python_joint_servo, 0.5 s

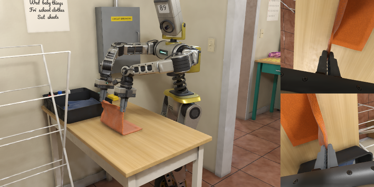R joints 92 5 -104 70 86 -69 -38, 535 28 149, 22 6 -97, 94 25 23, 4. L joints 94 52 -104 104 78 -74 -20, 478 244 149, 20 5 -98, -95 -25 -20, 4. Torso joints 470. Base. Camera 901 1529 631, -36 -89 -28, -92 38 -1
right.servo_j([1.614, 0.092, -1.819, 1.230, 1.509, -1.207, -0.656])
right.gripper.move(0.004)
left.servo_j([1.633, 0.902, -1.819, 1.821, 1.361, -1.294, -0.350])
left.gripper.move(0.004)
torso.move(0.470)
base.move(0.000, 0.000, 0.000)

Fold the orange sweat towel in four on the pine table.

right.servo_j([1.608, 0.054, -1.798, 1.128, 1.543, -1.237, -0.731])
right.gripper.move(0.002)
left.servo_j([1.639, 0.887, -1.807, 1.773, 1.379, -1.302, -0.387])
left.gripper.move(0.000)
